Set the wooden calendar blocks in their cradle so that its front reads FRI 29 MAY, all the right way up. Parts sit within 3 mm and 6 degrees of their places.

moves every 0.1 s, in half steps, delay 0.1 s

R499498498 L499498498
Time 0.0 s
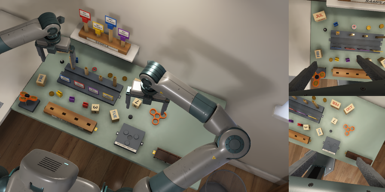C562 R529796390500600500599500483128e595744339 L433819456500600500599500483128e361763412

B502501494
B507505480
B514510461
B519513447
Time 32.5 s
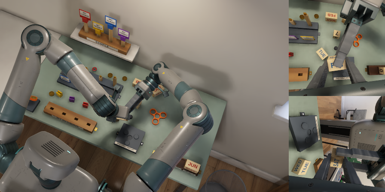C562 R506836399437538432474407473035e576775372 L507837400527593526595479475051e426746431

hold
hold
hold
L495494496
L494486495
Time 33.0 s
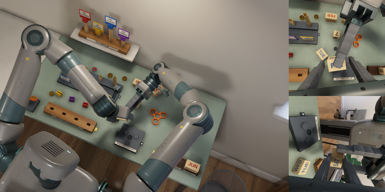C562 R506836399437538432474407473035e576775372 L507837400527592527595479475078e426746431

L487468489
L484448484
L483444483
L485456486
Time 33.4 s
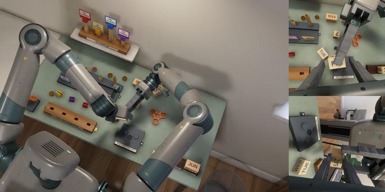C562 R506836399437537432474407473035e576775372 L506832399528592527595479475078e423741429

R507500493506500498500e504492495 L491476491
R522506482513502498500e521482475
R546510467527502496500
R568516451543504494500e582472405 L499496498
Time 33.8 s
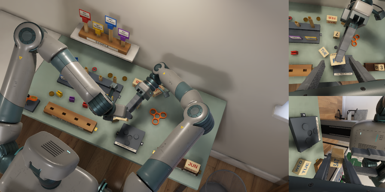C562 R508836398437540433473408471035e577774371 L504828397527592527595479475078e422740429

R581518442556504492500e604478370
R585518440562504490500
R584518442563502489500
R581518445565502488500
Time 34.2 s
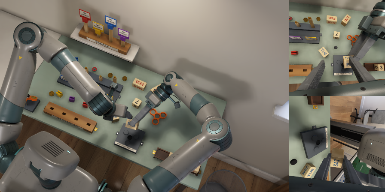C562 R520839390438559449469421447035e593769351 L504827397527592527595479475078e422740429

R579518446565500488500
R578518444565500488500e562504321
R578518444564500486500
R580520443563500485500
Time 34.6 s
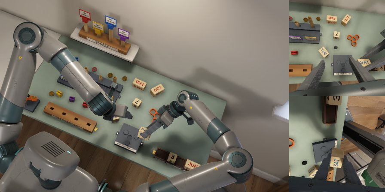C562 R534843381442578476464449422035e606768322 L504827397527592527595479475078e422740429

R580522443562498483500e531576306
R583528441559498483500
R573546448548498485500
R552572463533500488500
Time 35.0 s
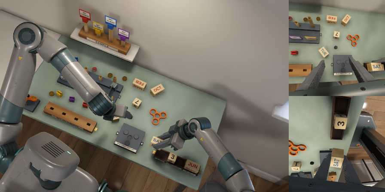C562 R548847371449586506461484409035e612778288 L504827397527592527595479475078e422740429

R525582480517500493500
R510572493
R500546497
R499522498
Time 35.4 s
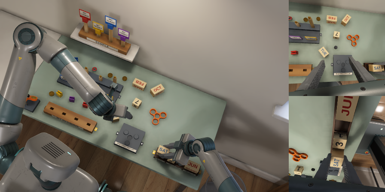C562 R555859366453586519461500408035e612788273 L504827397527592527595479475078e421740429

hold
hold
hold
hold
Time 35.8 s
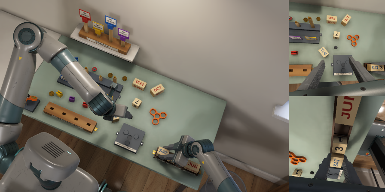C562 R555862366454587519461500408035e612788273 L504827397527592527595479475078e422740429

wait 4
R497500500503500500500
R497504500
R497508500
R497510500
R497510500
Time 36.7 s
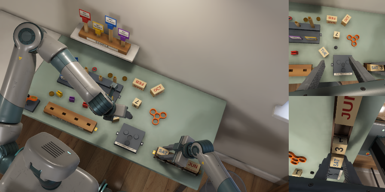C562 R555863366453586520461501408035e612789273 L504827397527592527595479475078e422740429

R497508500 L496498501
hold
hold
hold
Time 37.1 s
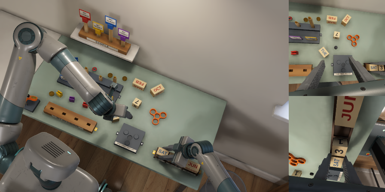C562 R555865366453586520461501408035e612789273 L504827397527592527595479475078e421740429

hold
hold
R499500498500500500525 L508510514498502504482
L518522532496506508500
L533540557492510513500
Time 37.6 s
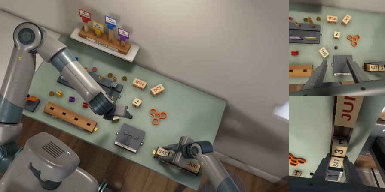C562 R555865366453586520461501408055e612789274 L505828399527593526595480475060e421740429

R497496500 L545550576488516518500e523562525
R499486498 L550558587486518522500
R502470496 L552560590485522523500
R510444493501500502500 L551562589485522523500
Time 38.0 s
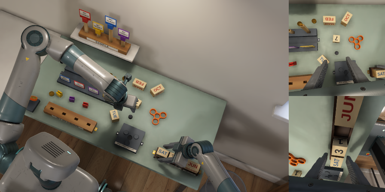C562 R555864366453586520461500408060e612789273 L513837411518597517594489468060e425749433

R514422495499500506500 L552566586483524522500
R508414511489504523500 L548574581483522522500
R496418532477508541500 L543580575484520519500
R486426549469510556500 L532578556488516514500e560576494
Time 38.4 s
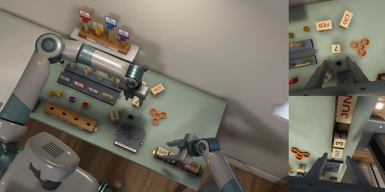C562 R557852366448583518460495408060e611789271 L521848425506600505590497456060e433764436

R480434558465510562500 L519568538493512510500e544558493
R479442557464510563500 L509542516496508505500
R478446555464508563500
R477450553461506562500
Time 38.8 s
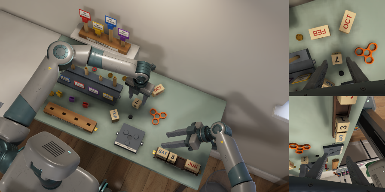C562 R555842376423563507462463415060e613785285 L525859432499600499587500450060e441775435

R476450556461504562500
R476450556458502562500
R476450559458500562500
R473448559457498560500
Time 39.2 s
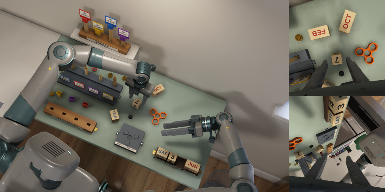C562 R551834385405532497480433429060e613787303 L525859432499600500586500450060e442775435

R469448559457496557500e479540608
R467452550464496550500e479536594
R466462539473496539500
R476476522485498523500
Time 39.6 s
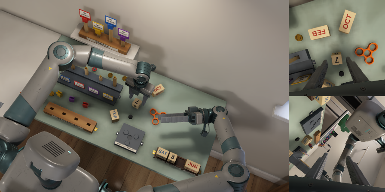C562 R547826395400498491506416447060e610793321 L525859432500600500586500450060e442775435

R486486508493498510500
hold
hold
R497498500
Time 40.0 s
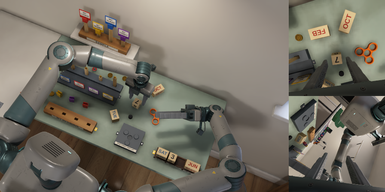C562 R545824397401491490513414451060e608796325 L525859432500600500586500450060e442775435

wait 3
R496498498
hold
hold
L497518500
L497538500500502500500
L497550500499504498500
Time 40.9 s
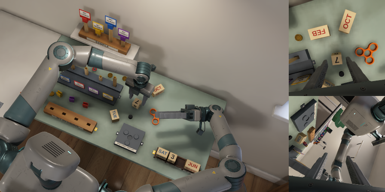C562 R544824397401491490513414451060e608796325 L525861432499600500586500450060e442776435

L499546498
L499536498
L497524500502500499500
R496498498 L499512498
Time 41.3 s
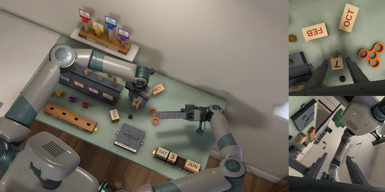C562 R544824397401491490513414451060e608796325 L525868432500600499586500448060e442781436

Le508500497
hold
L497498500
hold
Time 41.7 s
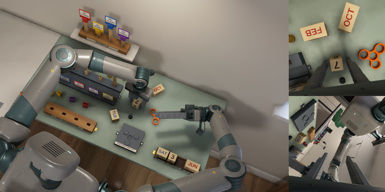C562 R544824397401491490513414451060e608795325 L526870432500600500586500448060e442781436

hold
L497498500500500500460
L497498500500500500460
L497498500500500500460
L497498500500500500490
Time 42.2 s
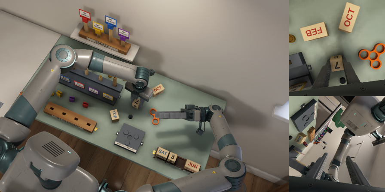C562 R544824397401491490513414451060e608795325 L525870432500600500586500448035e442781436

L499492498500500500490
L498482497500500500490
L498460497503506493500
L498436494503518480500
L502420489507532468500
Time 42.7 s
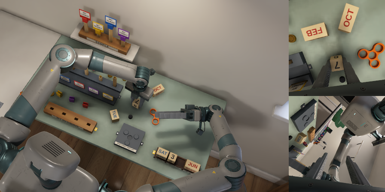C562 R544824397401491490513414451060e608795325 L525868432501600500585500448035e442780436

L503416480509544457500
L507422473514550451500e400476529
L510428466519552447500
L511436460523552447500
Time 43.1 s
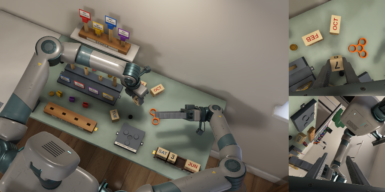C562 R544824397401491490513414451060e608795325 L526855430523597503570486430035e428774440

L513442456528550446500
L512448455532548448500
L512450452536546447500
L512454452539542448500
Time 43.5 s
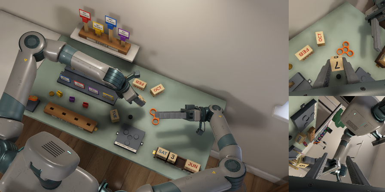C562 R544824397401491490513414451060e608795325 L529845423553585506541481411035e413774444

L513456449540540449500
L513458449543536450500
L514458448546532450500
L514458448548528451500
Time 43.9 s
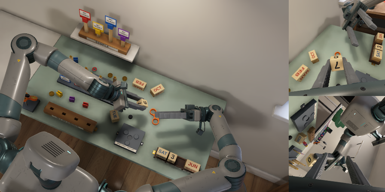C562 R544824397401491490513414451060e608795325 L532837414579561508512498401035e403787446

L515456445551526451500
L515452442554522449500e501610494
L516452440556518451500e512612489
L514452441551512454500e518604487
